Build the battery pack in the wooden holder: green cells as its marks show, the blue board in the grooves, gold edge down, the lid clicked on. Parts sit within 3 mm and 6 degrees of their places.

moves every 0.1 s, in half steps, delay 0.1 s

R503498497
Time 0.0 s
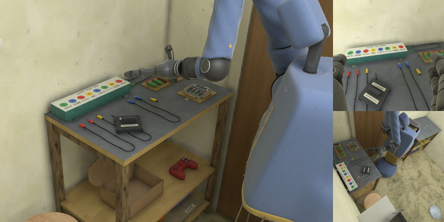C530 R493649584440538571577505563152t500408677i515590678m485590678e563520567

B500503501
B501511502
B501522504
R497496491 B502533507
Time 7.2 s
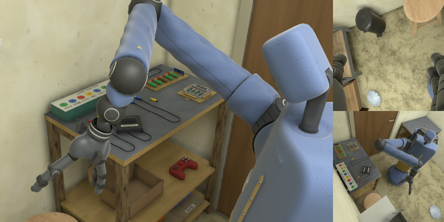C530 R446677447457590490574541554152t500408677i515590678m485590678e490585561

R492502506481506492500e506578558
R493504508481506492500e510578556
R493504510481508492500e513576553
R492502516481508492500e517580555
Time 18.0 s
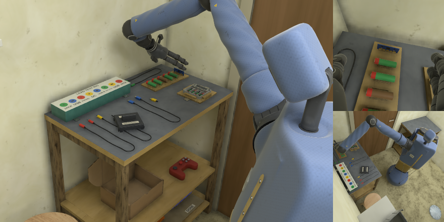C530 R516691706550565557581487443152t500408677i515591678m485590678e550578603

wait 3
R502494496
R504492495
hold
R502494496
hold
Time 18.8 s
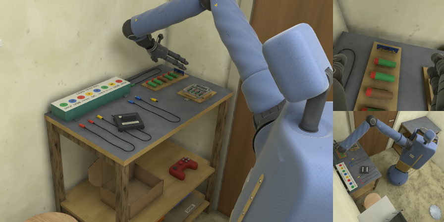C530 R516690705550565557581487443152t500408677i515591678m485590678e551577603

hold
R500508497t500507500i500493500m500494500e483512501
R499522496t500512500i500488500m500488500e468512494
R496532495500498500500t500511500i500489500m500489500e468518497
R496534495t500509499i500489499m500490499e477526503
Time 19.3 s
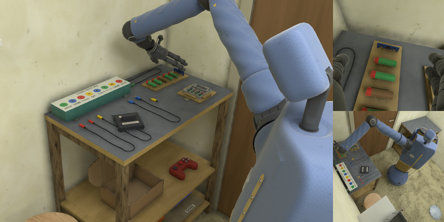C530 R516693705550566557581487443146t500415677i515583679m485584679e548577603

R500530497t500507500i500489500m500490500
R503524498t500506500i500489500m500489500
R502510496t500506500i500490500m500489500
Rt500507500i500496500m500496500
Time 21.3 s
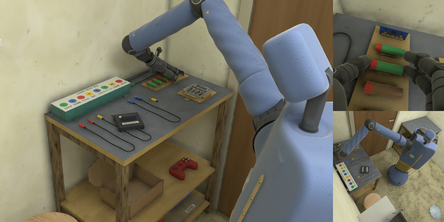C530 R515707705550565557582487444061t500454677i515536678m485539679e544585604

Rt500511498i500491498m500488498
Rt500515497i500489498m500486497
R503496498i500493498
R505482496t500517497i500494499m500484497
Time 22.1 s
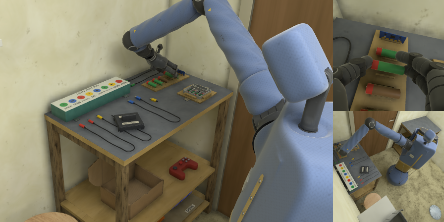C530 R516702704550567554580487442049t500459677i515522676m485540679e545581603

R515458481491538512500t500511498m500484497e465506487
R525464476491538512500t500510498e463498481
R528466471491538512500m500483496e471498485
R530470467493538513500m500482496e480502493
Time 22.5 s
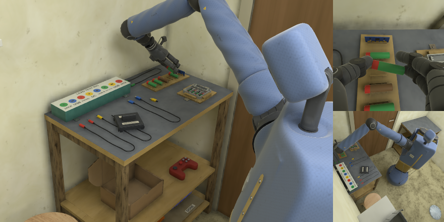C530 R519694700557574536563489423049t500459676i515522676m485540679e540577599

R532478466494538515500e484500495
R535484466495538514500e490498493
R535488466495538514500e500500500
R535490466498538514500e512498506
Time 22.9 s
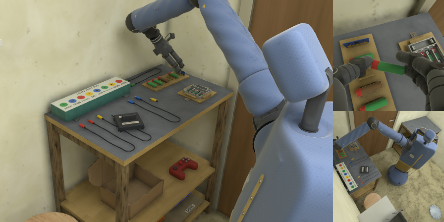C530 R526690693556581517541490409050t500459676i515522676m485540679e540573596

R536492465498538514500e529498515
R538494464498538514500e537496515
R538496464498538514500e544494514
R536496462499538516500e556494518
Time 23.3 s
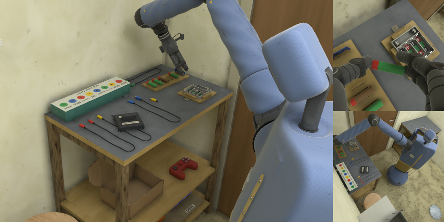C530 R532689686550586502516492402050t500459676i515522676m485540679e548569597

R536496462501538514500e565490516
R538498464504538515500e573490517
R538500464504538515500
R538504464504538515500e593498520
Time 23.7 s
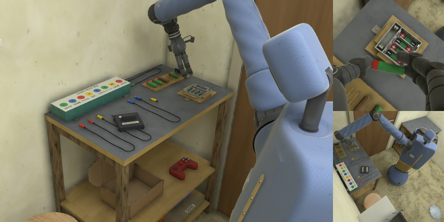C530 R539690678540591490490494401050t500459676i515522676m485540679e564564599

R538508464505538514500e583492510
R535512466507538512500e574488501
R530516467507536512500e574492501
R523524475504528509500e568512513
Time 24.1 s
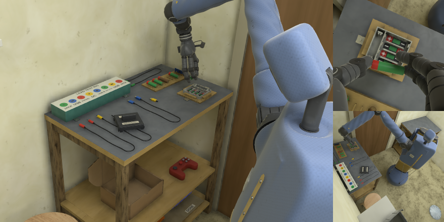C530 R546692671527595485464495407050t500459676i515522676m485540679e585560600

R517528482502516506500e550530522
R510522493
hold
R500496497500500500500
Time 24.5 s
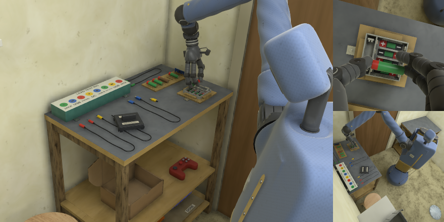C530 R549698668520597484452495413050t500459676i515522676m485540679e597562602

hold
hold
R500504497
R500514497
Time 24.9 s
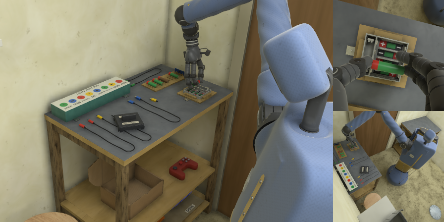C530 R549698668520597483451495413050t500459676i515522676m485540679e597562602

R502522496
R502524496
R502518496
R500510497
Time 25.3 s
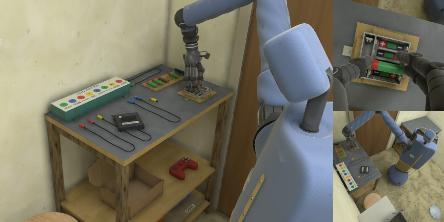C530 R549703667520596483452495413050t500459676i515522676m485540679e597564604

R500502497
hold
Rt500512498i500499500m500481496
hold
Rt500510498m500485497
Rt500504499m500494499
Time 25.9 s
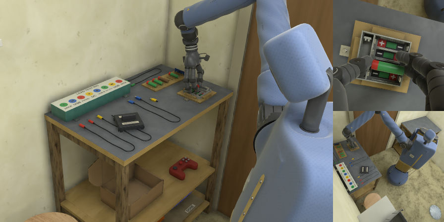C530 R549704667520597483452495413050t500458676i515522676m485540679e597565604

R503496498t500499500i500501500m500501500
R503494498t500498500i500503500m500502500
R500492497t500497500i500505500m500503500
R499484496498498501500t500496500i500505500m500504500
R498478494497498502500t500493500i500517501m500506499
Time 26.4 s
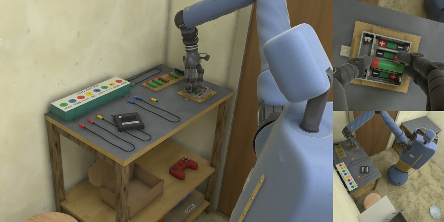C530 R549704667520596483452495413055t500455676i515525676m485542679e597565604

R492472483493500508500t500496500i500519502m500504499
R483472471488500511500t500499500i500516502
R476478463486500511500i500509501
R472490461486500511500
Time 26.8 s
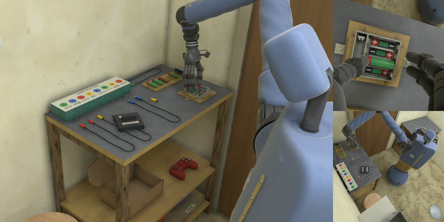C530 R546699663515596478453487413071t500451676i515543678m485547678e600564603

R477502470489500508500
R488508481492500506500
R497512490i500501500
R500518493
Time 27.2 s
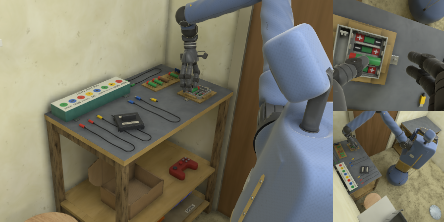C530 R542699658510595471454479414072t500451676i515546678m485547678e602566604

R504522495
R504520495t500501501
R504516495
hold
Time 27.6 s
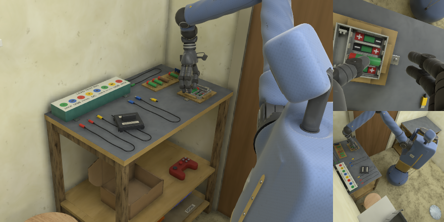C530 R541701658511596473454481413071t500453676i515546678m485547678e602567605

Rt500499502
hold
Rt500496502i500502500m500502500
R502502496t500486501i500511500m500510500
R502484499493496500500t500477500i500516500m500516500
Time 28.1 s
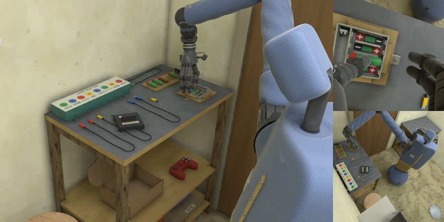C530 R541701659511596474454482413071t500453676i515547678m485548678e602567605

R497468510494484499500t500474499m500513500
R490456520496472495500t500485499i500508500
R485458529498464494500t500500499
R482468536500462493500t500506500
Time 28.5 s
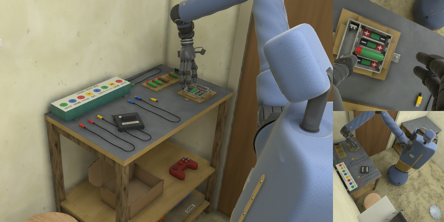C530 R540695662517595473465480408110t500429676i515562678m485562678e593562602

R483480543501462492500t500506500
R484484545503462490500
R483490543504462492500
R483490543504462492500
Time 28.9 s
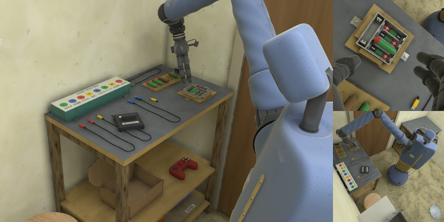C530 R537691672530593480491482402104t500435676i515562678m485562678e569559597

R483492543504462492500
R483496543505462494500
R484498545505462494500
R485496547508462494500
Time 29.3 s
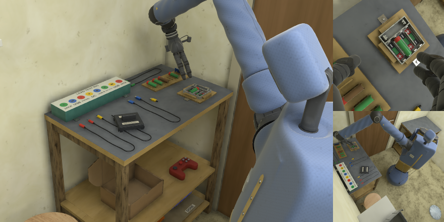C530 R533691682539592491517483403104t500435676i515562678m485562678e551561593

R484496545508462494500e461526502
R483496543506462495500e478528511
R484498545506462495500e488528517
R486498544509464496500e492524516
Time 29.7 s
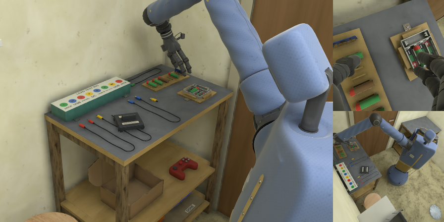C530 R530691692543590506542486410104t500435676i515562678m485562678e543564591

R486502544509462496500e501524517
R486502544509462496500e506526521
R487506543509462496500e513524523
R487508543509462496500e512520519
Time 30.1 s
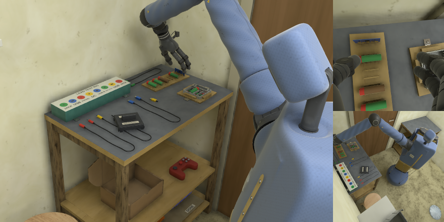C530 R526692703542588522564488424104t500435676i515562678m485562678e544566593

R488516540509462498500e508514514
R489522536509464498500e505514514
R494528525507474500500e502520516
R497530515504484499500
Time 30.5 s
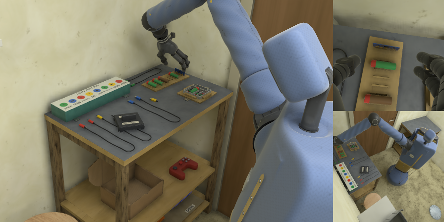C530 R523696711537585537581490443104t500435676i515562678m485562678e547567595

R499520506
hold
R502496496
R504496495501500502500
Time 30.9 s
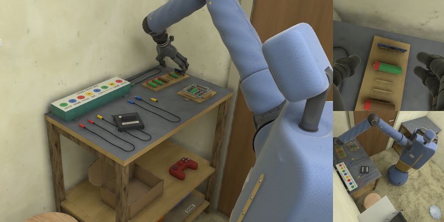C530 R523700713535585539584490446104t500435676i515562678m485562678e547569597

hold
hold
R502512496t500502500i500497500m500497500
R504526495500502500500t500510500i500489500m500489500
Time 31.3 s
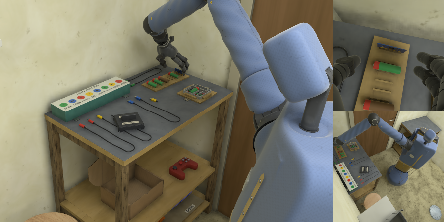C530 R523700713535585540584491446104t500435676i515562678m485562678e547569597

R506532495t500511500i500488500m500487500
R505524496t500510500i500488500m500488500
R502512496t500506500i500488500m500488500
R500502497t500505500i500488500m500488500
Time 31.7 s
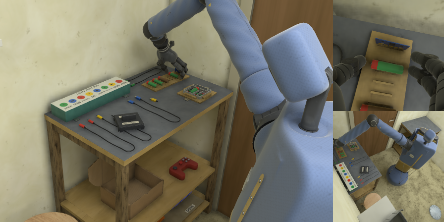C530 R523707712536585539583491445080t500447676i515550678m485549678e547572599

Rt500508500i500488500m500488500
Rt500512500i500490500m500495500
Rt500512500i500495500m500495500
Rt500500501i500499500m500499500
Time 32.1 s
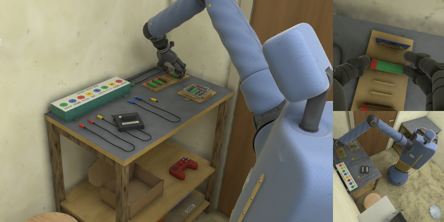C530 R523707713535585539583491445060t500455677i515536678m485539678e547572599

Rt500503499i500497499m500494499
R504494495t500509498i500493498m500489498
R504478495t500514497i500490498m500487498
R504460492500504500500
